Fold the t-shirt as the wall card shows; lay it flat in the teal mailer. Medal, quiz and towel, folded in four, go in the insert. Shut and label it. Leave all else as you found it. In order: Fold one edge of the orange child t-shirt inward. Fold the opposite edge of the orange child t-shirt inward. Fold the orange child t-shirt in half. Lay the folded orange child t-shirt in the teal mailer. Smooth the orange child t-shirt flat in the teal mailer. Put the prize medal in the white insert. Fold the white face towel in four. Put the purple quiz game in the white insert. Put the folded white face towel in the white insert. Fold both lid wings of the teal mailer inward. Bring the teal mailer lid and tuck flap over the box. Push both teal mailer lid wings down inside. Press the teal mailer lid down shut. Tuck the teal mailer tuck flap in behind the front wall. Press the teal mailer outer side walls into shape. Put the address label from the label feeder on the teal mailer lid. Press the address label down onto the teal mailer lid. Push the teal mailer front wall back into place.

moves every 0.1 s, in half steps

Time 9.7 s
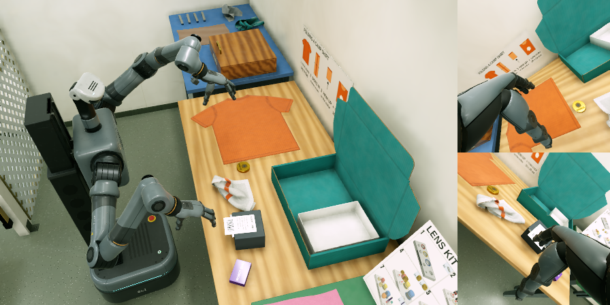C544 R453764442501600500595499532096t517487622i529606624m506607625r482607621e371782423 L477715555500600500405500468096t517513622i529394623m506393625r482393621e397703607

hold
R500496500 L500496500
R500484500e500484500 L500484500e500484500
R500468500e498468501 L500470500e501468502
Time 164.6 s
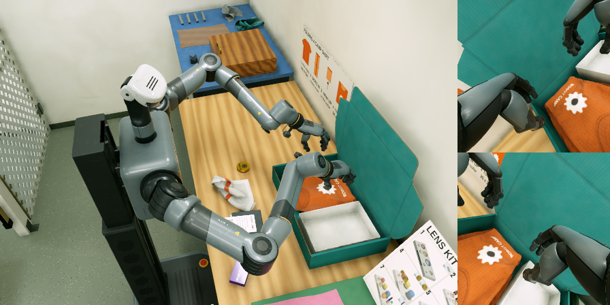C544 R580752473515599508588483545042t516518624i526576625m506576625r485576621e506719381 L570753520517599499401517504042t517482624i526424624m506424625r485424621e468692577

R478482483497500507500 L472484505500500507500
R489492491498500504500 L485492503r500499500
hold
L500500500
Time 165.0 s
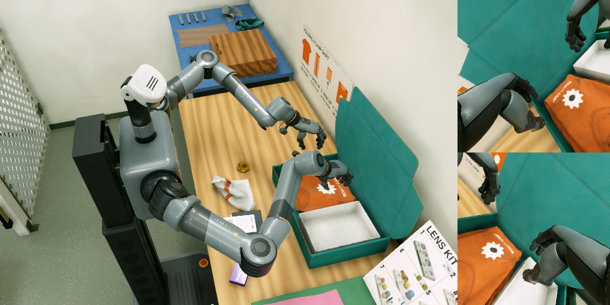C544 R578751472513599506588486545044t516517624i526577625m506577625r485577621e505717378 L567751520514599499401514504044t517483624i526424624m506423625r485423621e466690579

hold
hold
R497498500502504503500t500499500i500501500m500501500r500501500 L498498501498496504500t500501500i500499500r500499500
R499498498503508508500t500498500i500502500m500502500r500502500 L498498501495492506500t500503500i500497500m500498500r500498500
R499498498505514511500t500497500i500502500m500503500r500503500 L498496501490486507500r500498500
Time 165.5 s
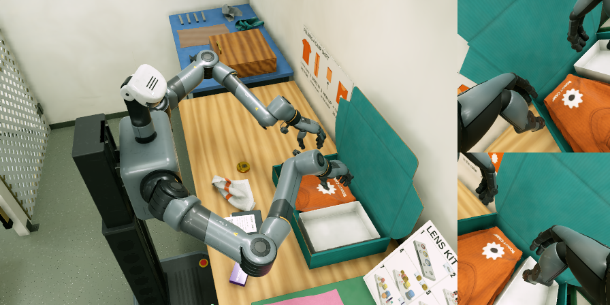C544 R577751471510599507590488543045t516516624i526578625m506578625r485578621e505717379 L567751520512599498401512501045t516484624i526423624m506422625r485422621e466690578

R496496498508520514500i500502500 L496496501487480509500m500498500r500498500
R495496496511524519500t501497500i500503500m500503500r500503500 L494496502483476514500t500503500i500497500m500497500r500497500
R495496496511526522500 L492496503482474516500m500498500e503488493
R495496496511528522500t500496500i500504500m500504500r500504500e507494507 L494496502480472514500t500504500i500496500m500496500r500496500
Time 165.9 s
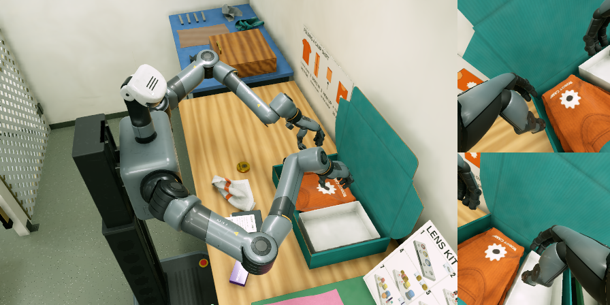C544 R576750471498599514597498526052t517513624i527581625m506581625r484581621e506717380 L565751520504599487402502483052t516487624i527419624m506419625r484419621e467688578

R495496496511528522500t500498500i500502500m500502500r500502500 L495496503482472516500t500502500i500498500m500498500r500498500
R495496496511528522500t500495500i500504500m500504500r500504500 L492494503480472517500t500504500i500496500m500495500r500496500
R493498497512528524500t500498500i500502500m500502500r500502500 L491496501480472517500t500502500i500498500m500498500r500498500
R495496496513528522500t500495500i500505500m500505500r500505500 L492498503482472516500t500505500i500495500m500495500r500495500
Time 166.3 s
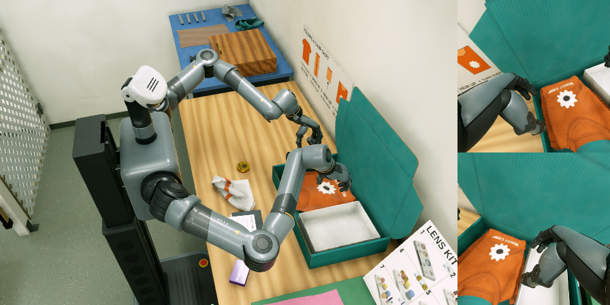C544 R574749471485596525599514505060t517509624i527584625m506585625r484585621e507717382 L563750520497596471408486463059t516491624i527415624m506415625r484415621e467688577

R495498493512526521500t500498500i500502500m500502500r500502500 L494498502482474516500t501503500i500498500m500498500r500498500
R494498495511526522500t500495500i500505500m500505500r500505500 L494496502480474514500t501505500i500495500m500495500r500495500
R493498497511528522500t500497500i500503500m500503500r500502500 L493496500480472514500t500503500i500498500m500498500r500497500
R493496497511528522500t500495500i500505500m500505500r500505500 L493496500480472517500t500505500i500495500m500495500r500495500
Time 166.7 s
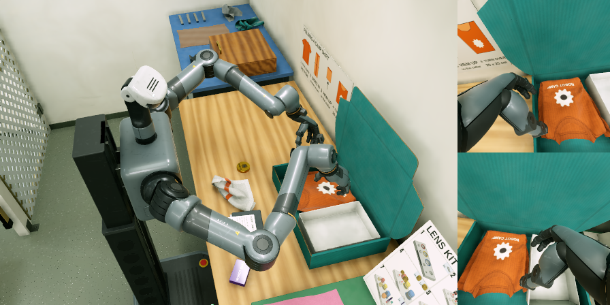C544 R573748470476590537594531487069t517504624i527589625m506590625r484589621e507718382 L562749520494590456420470448069t517496624i527411624m506411625r484411621e467688577

R492496496511528522500i500503500m500503500r500503500 L491498501480472517500t500503500i500497500m500497500r500497500
R495496496511528522500t500495500i500504500m500504500r500505500 L493496500482472516500t500505500i500495500m500495500r500496500
R493498497512528524500 L492498499482472516500t500503500i500497500m500497500
R491498501513526522500t500496500i500504500m500504500r500504500 L494498495482474516500t500504500i500496500m500496500r500496500
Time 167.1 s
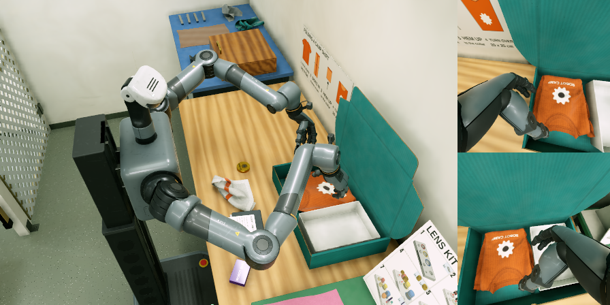C544 R571748470470581551583548471078t517499624i528594625m506594625r483594621e508718383 L560748519495581442437452439079t517501624i528406625m506406625r483406621e467689578

R491498504512526521500t500497500i500504500m500504500r500503500 L494498495480474517500t500503500m500497500e500498500
R490498507511528522500t500497500i500504500m500504500r500504500 L493498490479472515500t500504500i500496500m500496500r500496500e500496500
R490498510511528522500t500497500i500503500m500503500 L494496487480472514500r500497500
R488498511511528522500t500497500i500503500m500503500r500503500 L494496487482472516500t500503500i500497500m500496500r500496500
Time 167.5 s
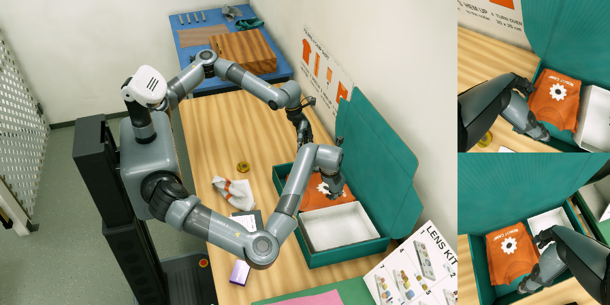C544 R569747472470571564566564461088t516495624i528599625m506599625r483599622e508720384 L559747517500570429457436436088t517505624i528401625m506401625r483402621e467689578

R488498511511528522500t500497500i500503500m500503500r500503500 L494498485482474516500t500503500i500497501r500497500
R488500514512526524500t501497500i500503500m500504500r500504499 L494498482482474516500t500503499i500497500m500496500r500496500
R487498516513526522500t501497499 L494498482480472517500i500498500
R486498518512528521500t500497499i500502499m500504499r500503500 L495498479479472515500t500503499i500497500m500497500r500496500
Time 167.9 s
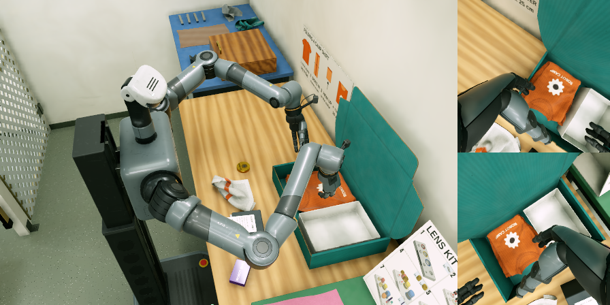C544 R567746475473559576545578456096t517491623i529603625m506603625r482603621e507722385 L558746513508559420479423440095t516508623i529397625m506397625r482397621e467690578

R486498518511528522500t500497499i500503499r500503500 L495498479480474514500i500499500m500499500r500499500
R486498518509524520500m500503500r500503500 L494498482483476514500t501503499i500498499m500497499r500497500
R489500515509520516500 L496498483486480512500t501501500i500499500m500499500r500499500
R493500510506514513500t500499500i500502499 L498498487490486507500t500502499i500498499m500497500r500498500
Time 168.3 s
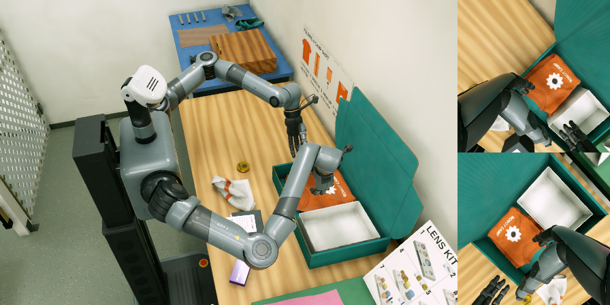C544 R564746479480549585524586455096t517488622i529605624m506607625r482606621e507725385 L558746509517550415498414449096t517512622i529395624m506395624r482394621e467691578

R495498506505508507500r500501500 L499498491493490505500
R498498504502504503500 Lt500501500m500499500
Li500499500
hold
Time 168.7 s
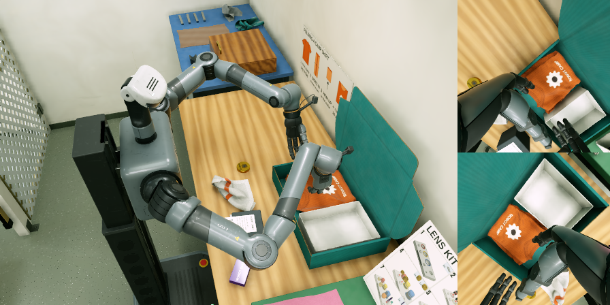C544 R563745480482547586519588456096t517487622i529602625m506607625r482607621e507725386 L558745507520547414502412452096t517513622i529394623m506393625r482393621e467691578

hold
hold
Lt518489503i501494497m500497500r500499500
Lt548461498i502483491m500488497r499493497
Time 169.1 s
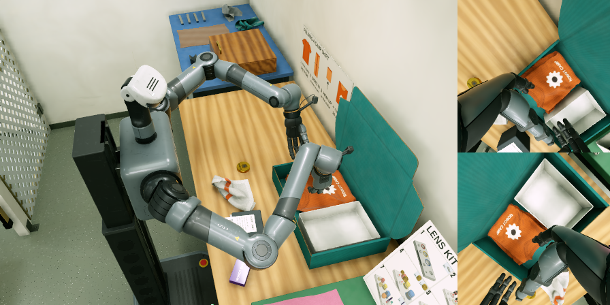C544 R563745480482547586519588456096t517487622i529602625m506607625r482607621e507725386 L558745507520547414501412452096t529507624i529392622m506391625r482392621e467691578

Lt559432480i504468478m500472491r498484493
Lt536415460i504470477m500463482r498477488
Lt495421455m500474485r497476484
Lt478450471i501493493m500487489
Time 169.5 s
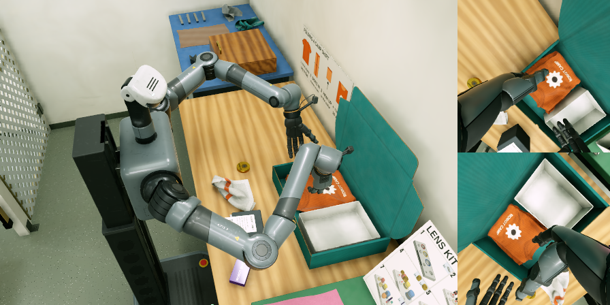C544 R563745480482547586519588456096t517487622i529602625m506607625r482607621e507725386 L558745507520548414501412452035t574410580i533362602m506353608r479365606e467691578

Li501496495m500492492r499490491
Li500499499r499493493
Lt495497499i500500499m500497497
Rt518508502i501509497m500503499 Lt499499499
